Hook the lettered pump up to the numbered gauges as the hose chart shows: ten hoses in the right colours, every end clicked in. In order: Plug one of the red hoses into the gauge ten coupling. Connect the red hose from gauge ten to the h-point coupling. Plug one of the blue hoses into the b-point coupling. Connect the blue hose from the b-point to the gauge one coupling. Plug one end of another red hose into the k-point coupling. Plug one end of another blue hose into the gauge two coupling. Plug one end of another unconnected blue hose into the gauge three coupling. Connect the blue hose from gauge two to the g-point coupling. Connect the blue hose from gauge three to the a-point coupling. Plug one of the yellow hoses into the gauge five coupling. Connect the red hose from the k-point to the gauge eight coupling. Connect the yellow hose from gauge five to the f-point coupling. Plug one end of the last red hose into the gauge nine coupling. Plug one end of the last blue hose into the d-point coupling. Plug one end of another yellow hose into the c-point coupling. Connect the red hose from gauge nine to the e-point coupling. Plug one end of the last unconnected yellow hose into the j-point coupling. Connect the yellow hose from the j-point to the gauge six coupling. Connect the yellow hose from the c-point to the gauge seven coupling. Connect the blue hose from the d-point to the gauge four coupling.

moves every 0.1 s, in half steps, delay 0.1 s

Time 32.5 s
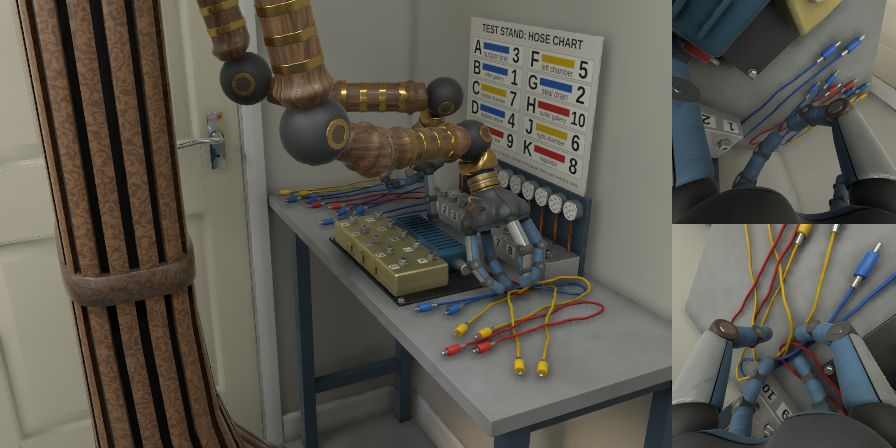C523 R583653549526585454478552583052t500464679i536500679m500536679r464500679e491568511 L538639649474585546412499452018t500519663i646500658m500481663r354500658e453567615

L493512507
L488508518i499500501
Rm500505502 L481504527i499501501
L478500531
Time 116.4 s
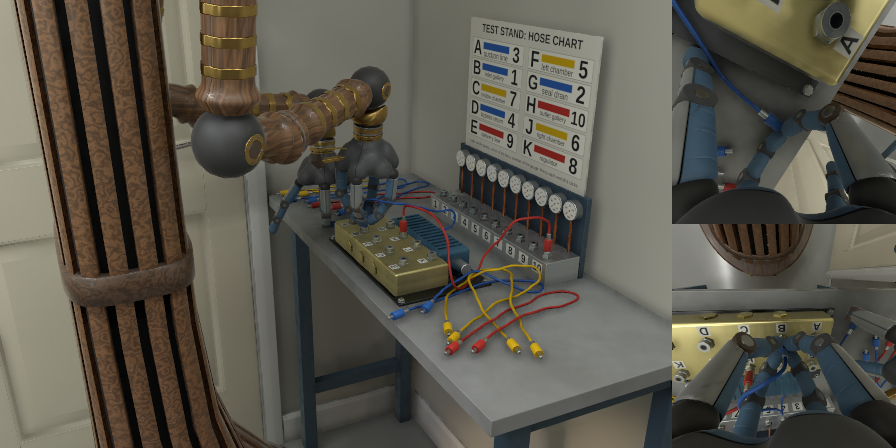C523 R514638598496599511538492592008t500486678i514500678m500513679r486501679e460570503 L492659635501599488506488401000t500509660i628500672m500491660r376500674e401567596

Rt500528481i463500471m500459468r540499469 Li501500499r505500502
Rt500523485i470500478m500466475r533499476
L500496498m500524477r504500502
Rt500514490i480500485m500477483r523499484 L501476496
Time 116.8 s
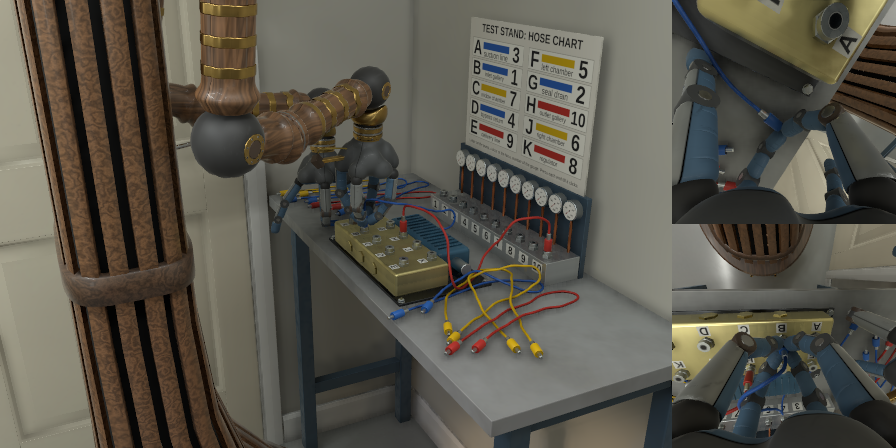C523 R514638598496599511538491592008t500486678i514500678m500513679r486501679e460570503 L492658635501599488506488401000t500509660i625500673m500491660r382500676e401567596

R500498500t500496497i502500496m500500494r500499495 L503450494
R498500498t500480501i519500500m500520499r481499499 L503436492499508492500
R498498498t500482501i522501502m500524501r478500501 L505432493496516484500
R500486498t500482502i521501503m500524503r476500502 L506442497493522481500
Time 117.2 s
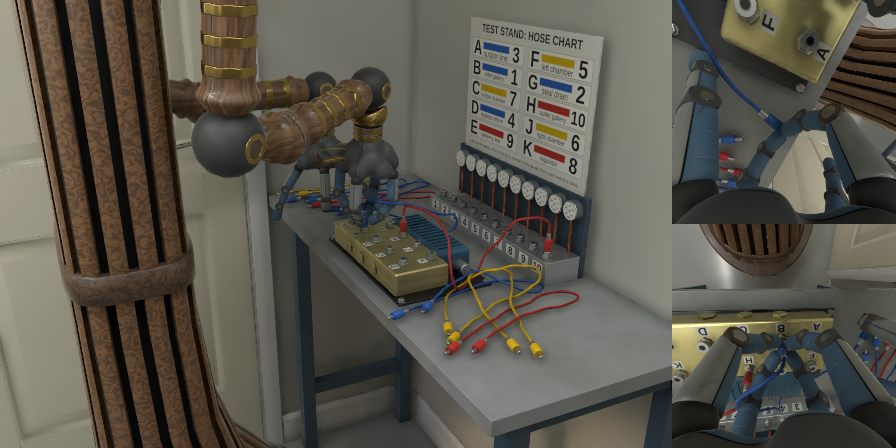C523 R514639598496599511538492592027t500474678i522500676m500521676r479500676e460570503 L493647634505599487501487401000t500509660i624500674m500491660r384500677e399566595

R502474498t500493500i510500502m500511502r482500502 L504458499493526479500
R501458494t500498500i503500501m500503501r488499501 L506464501493526477500e476494503
R501442492m500499500 L506466499493526477500
R501426492i499500500r502500500 L504466499493526475500
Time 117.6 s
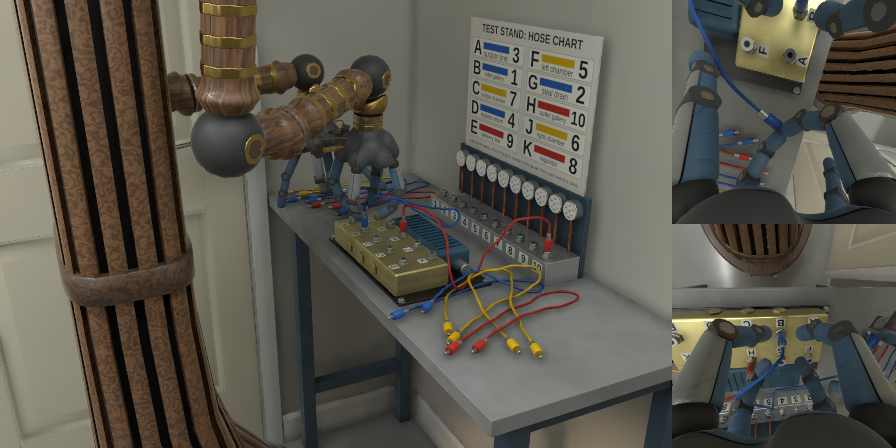C523 R514631598496599511538491592054t500463679i537500679m500537679r457500679e460570503 L495637634518596480480483403000t500509660i624499674m500491660r384500677e394565595

R505412491502500502500m500499500r507500500 L504466499493526475500
R509410493513496508500 L506466499493526477500
R512414496522492515500r505500500 L506466499493526477500
R514426500526490517500 L506466501495526474500
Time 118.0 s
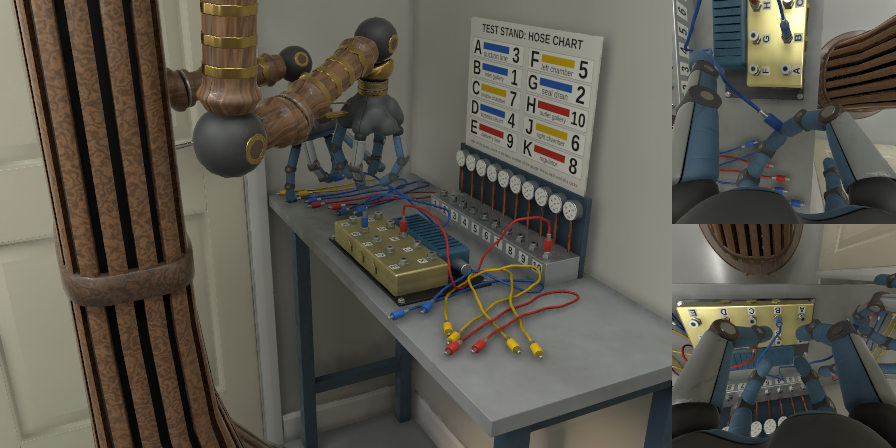C523 R516612597492598518537486592053t500464679i536500679m500536679r462500679e461570503 L497630634530591469457484411000t500509660i624500674m500491660r384500677e391564595

R516438502529490518500 L506466501495526474500
R514442502529490520500 L506466499493526477500
R515444504529490518500 L504466499493526477500
R517444504529490518500 L506466501493526477500
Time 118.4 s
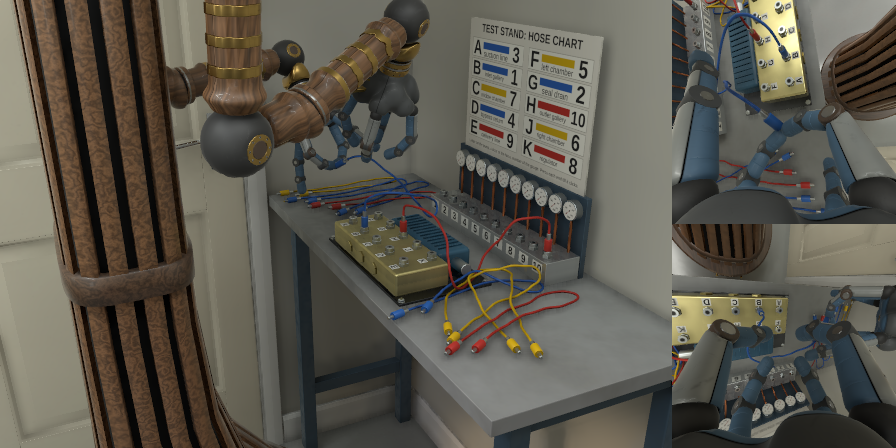C523 R519598598478590537533471590053t500464679i536500679m500536679r464500679e463570504 L499622634538582458438490422000t500509660i624500674m500491660r384500677e391564597

R517444504531490520500 L506466501493526477500
R515444504531490520500 L510466497493524479500
R515446504531490518500 L511464490494520483500
R515446504531490518500 L514466484496512488500
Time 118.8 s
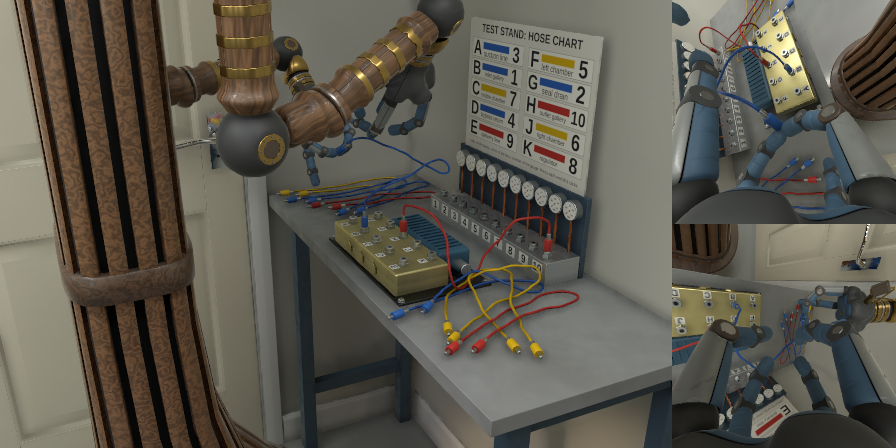C523 R522585600463576554531455584053t500464679i536500679m500536679r464500679e469570505 L501614633543573447423498436000t500509660i624500674m500491660r384500677e394565599

R511450505529490518500 L513470480
R498478518524492517500 L508480485
R480510535520494511500
R468536545511496507500
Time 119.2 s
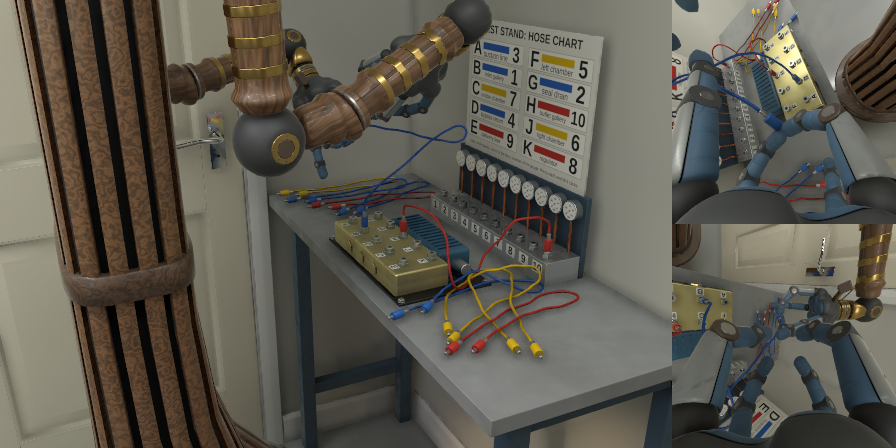C523 R523577604451559564532443576052t500464679i536500679m500536679r464500679e474570505 L504609630543571445421500439000t500509660i624500674m500491660r384500677e395566600

R464550545 L498500498498502498500
R463554541
R465552539 L500500498500500500500
R472544532
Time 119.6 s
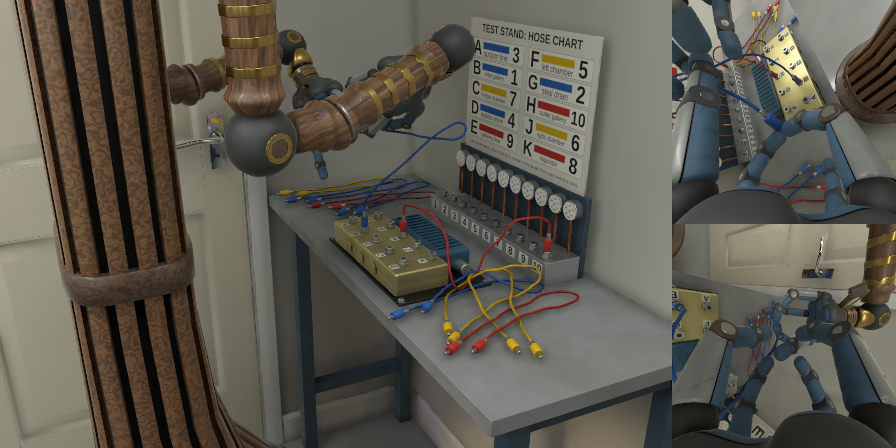C523 R515588614449556565532442575052t500464679i536500679m500536679r464500679e472570505 L503609630543570443420500439000t500509660i624500674m500491660r384500677e396566600

R479532521
R485520512r501500500
R491510505r502500500
R494504501 L498498498
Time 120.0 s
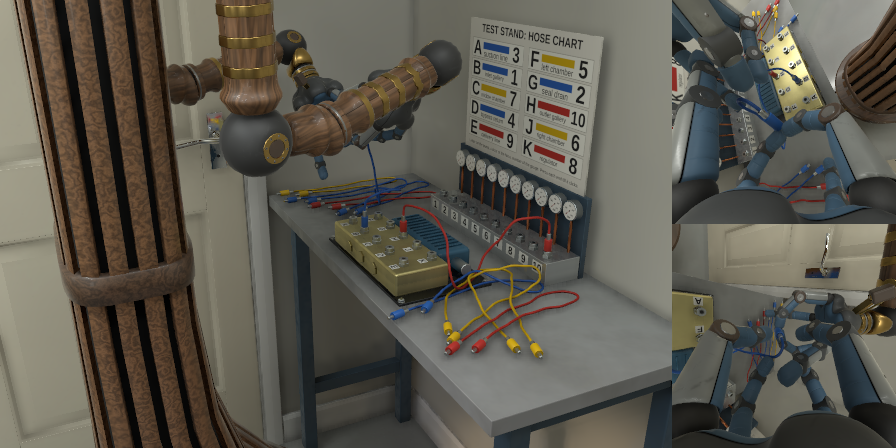C523 R512594619449556566532441575052t500464679i536500679m500536679r463500679e470570505 L503609630543571444421500439000t500509660i624500674m500491660r384500677e395566600

hold
Rr503499499
hold
hold
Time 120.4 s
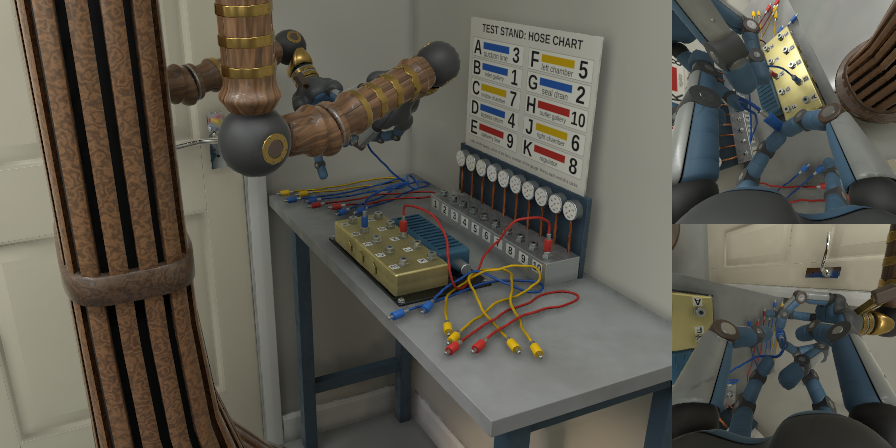C523 R511595619450556566532441575052t500464679i536500679m500536679r464500679e469570505 L503609630543571444421500439000t500509660i624500674m500491660r384500677e395566600

hold
Rr502500499
R498500500t500502500i498500500m500498500r504500499
R491512509t500505500i495500500m500495500r506500500
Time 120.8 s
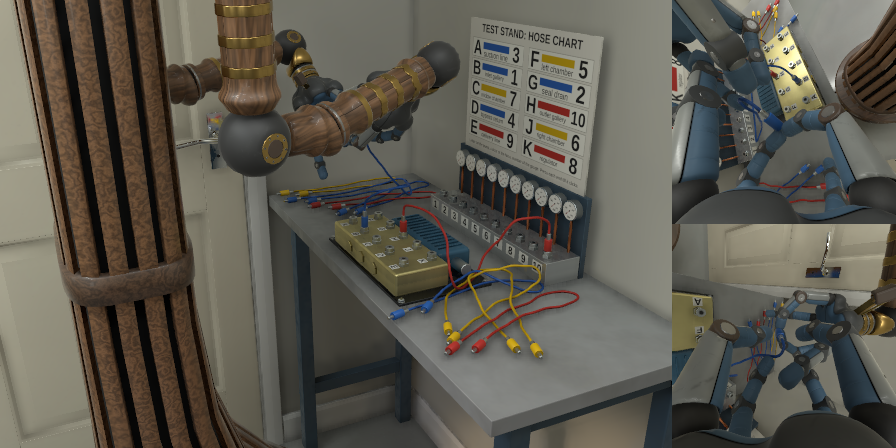C523 R511595619450556566532441575052t500464679i536500679m500536679r465500679e469570505 L503609630543571444421500439000t500509660i624500674m500491660r384500677e395566600

R482524519m500495500r505500500
R479528521t500505500i495500500m500495500r505500500
R479526521t500505500i495500500m500495500r505500500
R482520517t500505500i495500500m500495500r505500500
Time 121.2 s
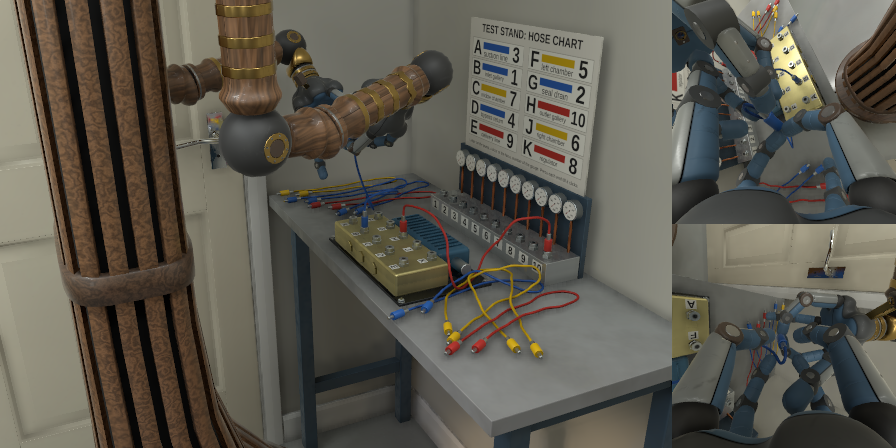C523 R508600624449556566532442575041t500470679i531500679m500531679r470500679e469570505 L503609630543571444421500439000t500509660i624500674m500491660r384500677e395566600

R487514510t500505500i495500500m500495500r505500500
Rt500505500i495500500m500494500r505500500
R498500498t500505500i495500500m500494500r505500500
Rt500505500i494500500m500494500r505500500
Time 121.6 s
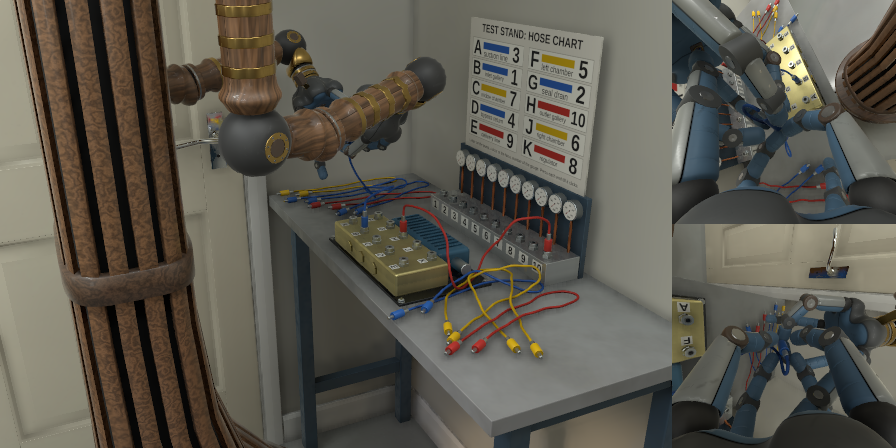C523 R506603626449556566532442575029t500476679i525500679m500525679r475500679e469570505 L503609630543571444421500439000t500509660i624500674m500491660r384500677e395566600

Rt500505500i494500500m500494500r505499500
Rt500505500i494500500m500494500r505499500
Rt500505500i494500500m500494500r505499500
Rt500505500i494500500m500494500r506500500
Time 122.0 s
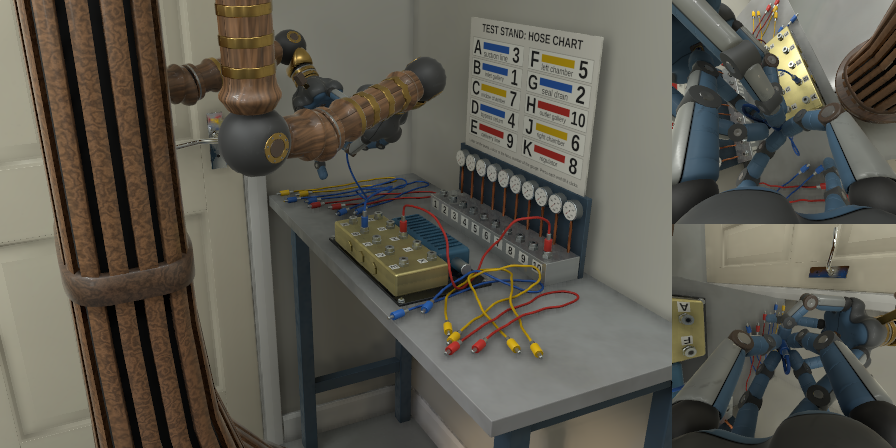C523 R506603626450556566532442575016t500482679i519500679m500518680r480500679e469570505 L503609630543571444421500439000t500509660i624500674m500491660r384500677e395566600

Rt500503500i494500499m500493499r507499499
Rt500500499i498500499m500498499r508499499
Rt500507497i490500495m500490495r510499495
Rt500519489i474500483m500474483r527499483
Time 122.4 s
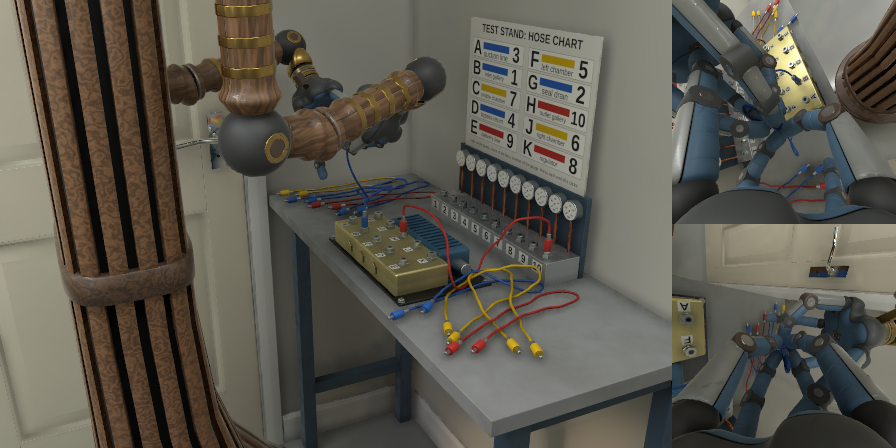C523 R507602626450556566532441574013t500483680i516500680m500516680r482502681e469570505 L503609630543571444421500439000t500509661i624500674m500491660r384500677e395566600

Rt500529481i460500470m499460469r540498469
Rt500531478i457500465m500456464r544498464
hold
Rr541497466
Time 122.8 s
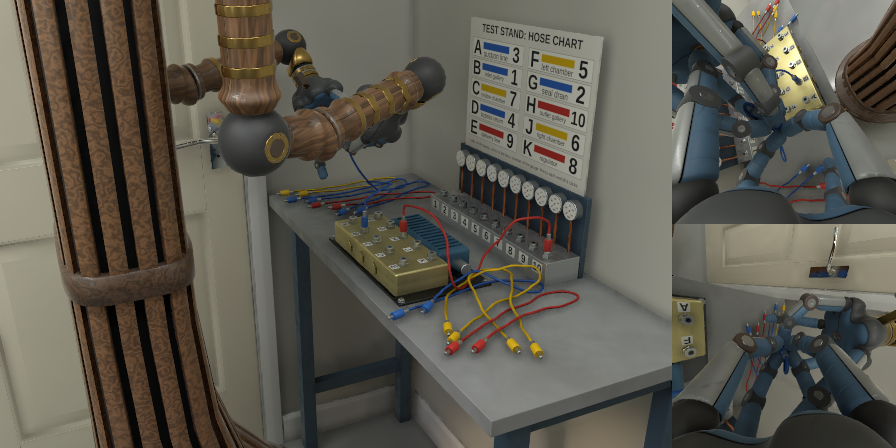C523 R506603626450556566532442575008t500486679i513500679m501513679r486503679e469570505 L503609630543571444421500439000t500509661i624500674m500491660r384500677e395566600

Rm499457465r541497466
Rt500526482i463500472m499462471r536497472
Rt500522486i469500478m499468477r531497478
hold
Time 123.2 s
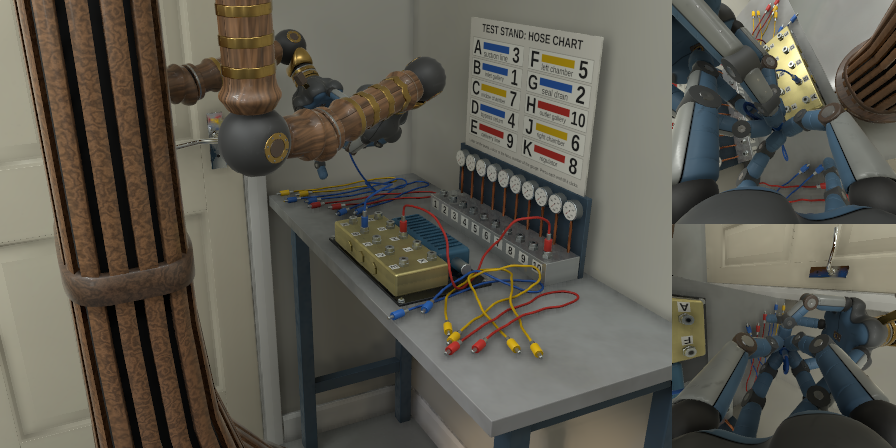C523 R506603626450556566532442575008t500486679i513500679m501513679r486503679e469570505 L503609630543571444421500439000t500509661i624500674m500491660r384500677e395566600

Ri468500478
Lm500524478r501500500
Lt500488490i510500493m500519483r495500497
L500500498t500499497i517500488m500506494r483500491
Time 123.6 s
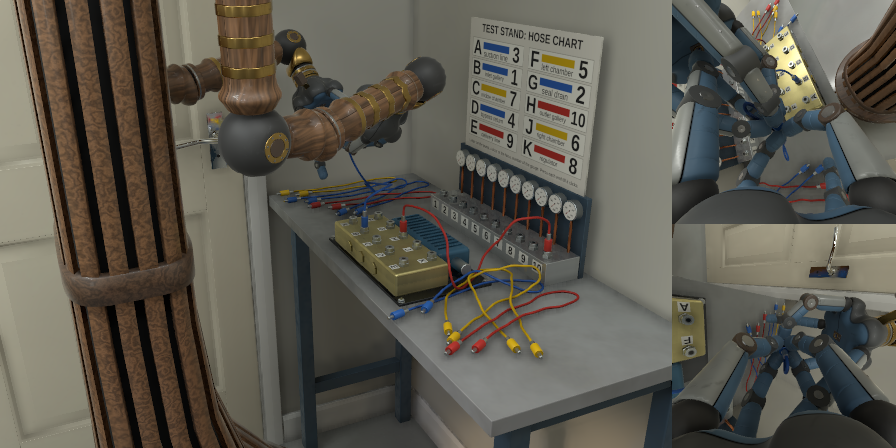C523 R506603626450556566532442575009t500486679i514500679m501514679r486503679e469570505 L503609630543571444421500439000t500509661i624500674m500491660r384500677e395566600

Lt500508501i516500489m500493501r478500487
L498502500t500510502i518500485m500490502r480500487
Rt500524484i466500475m499465475r533497476 L489510510t500510503i516500487m500488504r486500489
Rt500527482i463500472m499462471r536497472 L479518521t500504502m500493503r490500492
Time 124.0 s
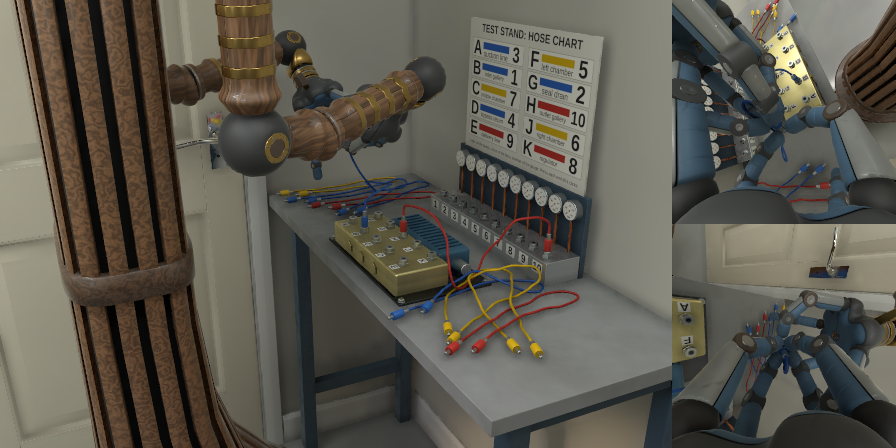C523 R506602626450556566532442575009t500486679i514500679m501514679r486503679e469570505 L503610631543571444420500439013t500517662i638500664m500485661r362500664e396566600

Rt500523485i468500477m499467476r531497477 L468502535i508501493m500498501
Rt500522486i468500478m499467477r531497478 L461480544t500499500i501500499
L462468547i498500502r499500499
L463466543
